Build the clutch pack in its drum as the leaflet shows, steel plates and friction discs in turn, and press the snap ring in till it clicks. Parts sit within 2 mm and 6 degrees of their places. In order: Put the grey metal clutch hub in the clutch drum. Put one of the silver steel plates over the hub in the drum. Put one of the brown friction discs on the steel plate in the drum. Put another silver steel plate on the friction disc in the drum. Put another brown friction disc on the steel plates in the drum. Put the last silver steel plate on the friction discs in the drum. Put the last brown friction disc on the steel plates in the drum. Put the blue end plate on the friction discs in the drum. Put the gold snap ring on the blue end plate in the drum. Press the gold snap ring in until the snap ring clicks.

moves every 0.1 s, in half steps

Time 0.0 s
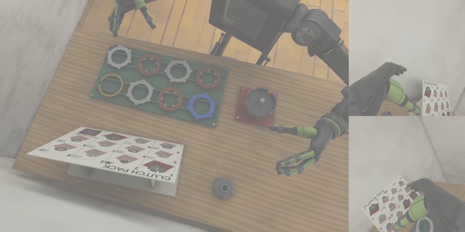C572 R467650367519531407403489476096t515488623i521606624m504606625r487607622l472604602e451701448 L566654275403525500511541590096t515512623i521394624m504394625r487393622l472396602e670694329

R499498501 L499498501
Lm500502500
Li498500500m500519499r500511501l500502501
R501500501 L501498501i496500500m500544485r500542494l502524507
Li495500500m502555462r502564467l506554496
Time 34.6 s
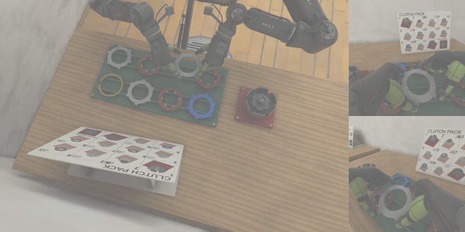C572 R501701364558582499498500400066t513492624i513602624m506544566r490541559l479541554e422694435 L519701363443582501502500600066t512508624i513398625m506456572r490460563l479461558e621674373

R524498495498500501500 L514496492498502501500t504492502m500500497r500500497l501499497
R540496486498502501500 L532496483498504501500
R562496477500504500500 L554496472501506502500i502508502m500500497r500499498l500499498
R581496470500506500500 L569496462501508502500
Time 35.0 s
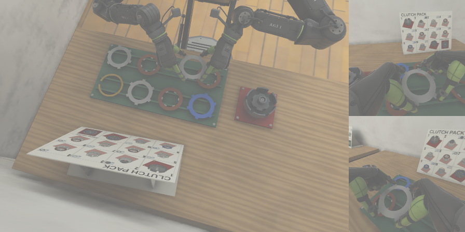C572 R507701360557582498496500400066t513492624i513603624m506544566r490541559l479541554e427696429 L526701360444583502504500600066t512509624i513398625m506456568r490460560l479460555e630672378

R591496464500508500500 L579494456500508500500e588468560
R595494462499508498500 L585494453500508500500r499499499l500499499e587460567
R595496462499508498500 L585494453500508500500
R597496462497508499500 L585494453498510501500
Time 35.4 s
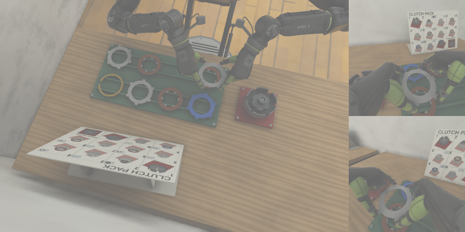C572 R524701353557582495491500400066t513492624i513603624m506544566r490541559l479541554e443698415 L542701351444583505509500600067t511509623i514399625m506456567r490459559l479459554e648665392

R595496462497508499500e586492444 L585492453498510501500
R596494464499508498500e585486449 L585492453498508501500
R595494462499508498500 L585494453500508500500
R595494462497506499500 L582494452500508500500
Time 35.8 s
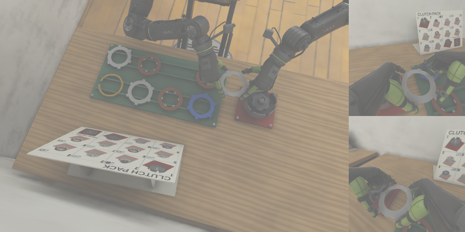C572 R545700343557582491483501401066t513492624i513603624m506544566r490541559l479541554e461696404 L563701340445583509517500599067t511509623i514399625m506456567r490459559l479459553e657660404

R595494462497506499500e584468462 L582492452498508501500
R596496464499508498500e574442458 L582492452498508501500
R590496466499508498500e568432460 L579494456498508501500
R579498471497506499500e563436469 L569498462500508500500
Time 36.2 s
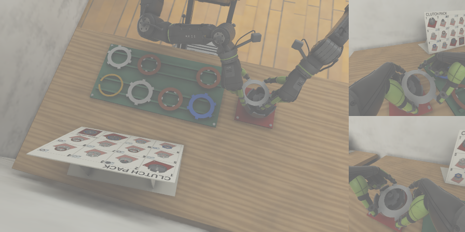C572 R564700334556582488477501403065t513493624i513603624m506544566r490541559l479541554e477686396 L582700330445583512522500597067t511510623i514400625m506456567r490459559l479459553e659658409

R555510482e544454480 L544510474
R529520493499502498500e522472489 L519520488t506490503i501506502
R512514502e509490496 L501516497498502501500
R506502504e506496500
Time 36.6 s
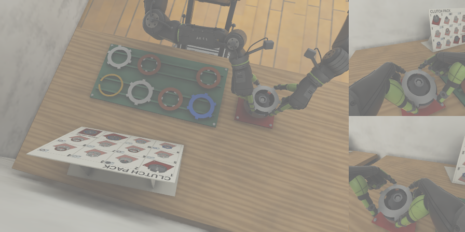C572 R571704331556582486475500403065t514493624i513603624m506544566r490541559l479541554e481679394 L589704326446583514525500597067t512510623i514400625m506456567r490459559l479459553e659659409

hold
hold
R501502504500496500500 L492502501500498500500
R498508501e497492497 L487506501502496499500i500505501
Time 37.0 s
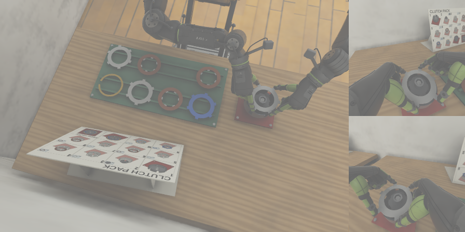C572 R571704331556582486475500403065t514493624i513603624m506544566r490541559l479541554e481679394 L589704326446583514525500597067t512510623i514400625m506456567r490459559l479459553e659659409

R498510501501496497500e494488496 L486508501
R500510500501496497500e494486496 L487508501500498500500
R501510502e499488496 L490512502500498500500
R503510503e501490497 L493512503
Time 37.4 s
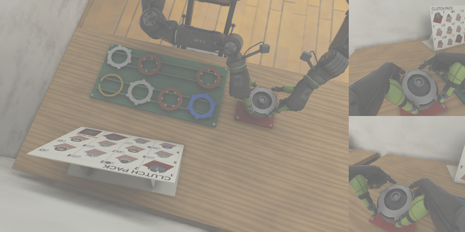C572 R570707330557581488477501403065t514493624i513603624m506544566r490541559l479541554e479677393 L588707325446583513523499597067t512511623i513401626m506456567r490459559l479459553e659659408

R505504502497494499500t502506501i503489503e501490497 L493506505500496500500
R503502503497492499500e499488496 L494502507500492500500
R504498505499496498500 L493500505500498500500
R506498509500504500500e509488496 L493500503501506502500
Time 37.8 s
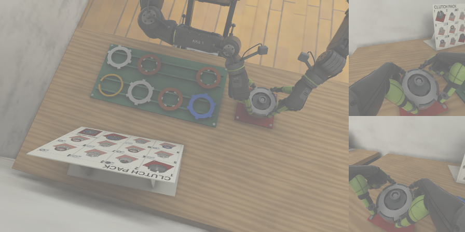C572 R570709330557581488479501402065t514493624i513603624m506544566r490541559l479541554e478675393 L588708326446583512521500598067t512511623i513401626m506456567r490459559l479459553e659659408

R506498509500508500500e511484496 L492500501501510502500
R506498509499506498500e509486496 L492498501500510500500
R505500507499500498500e506492498 L493500503500502500500
R504504505500494500500 L491504506500494500500
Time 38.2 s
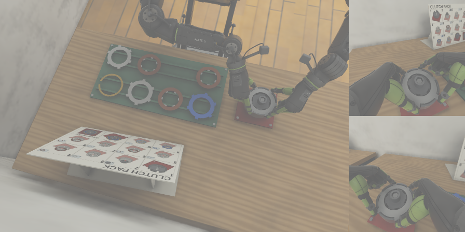C572 R570709330557581486475501403065t514493624i514603624m506544566r490541559l479541554e478672392 L588709325446583515525499597067t513511623i513402626m506456567r490459559l479459553e658660407

R504510505500492500500 L494510507t503488503i502502501
R504510505t501505501i501492502 L493512505t502491502
R502506506t500502500i500497501 L497510503t501497501i500501500
R497500508t500498500i500501500 L500502500t500502499i499500500
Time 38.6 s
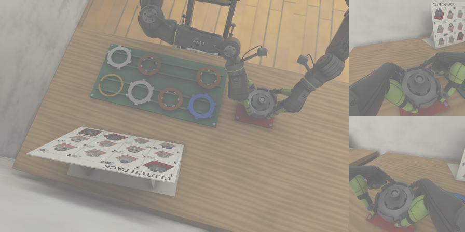C572 R570712330557581487477501403065t514493624i514604624m506544566r490541559l479541554e478673392 L588711326446583513523499597067t512510623i514400625m506456567r490459559l479459553e659660407

R493498509t500496499i501503499 L504496500t501504499i500498500
R490492506t500494499i501504499 L507490502t501504499
R489472504t501496499m500500504r500500502l500499502 L509470501t501503500i501496499m500500502r500500502l500501501
R489450504i501502499m500500506l500498503 L509448501t501500500i501495498m500500505l500501504
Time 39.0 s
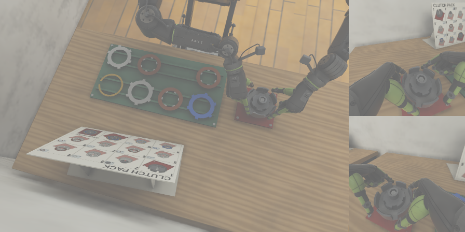C572 R569710331557581488478501402072t514488623i514606623m506544567r490541560l479541554e476673392 L590709325446583514523499597072t513515622i514400625m506456567r490459559l478459554e659660408

R491442504i501500500m500500506e494454491 L505442502t502498501m500500506l500501504
R495448504m500500504r500500502l501499503e496442491 L501448504i501496499m500500505r500500502l501501504
R499468503l500500502e502462495 L499466503t501498501r500500502
Ri500502499r500500502l500500502e506488498 Lr500500502
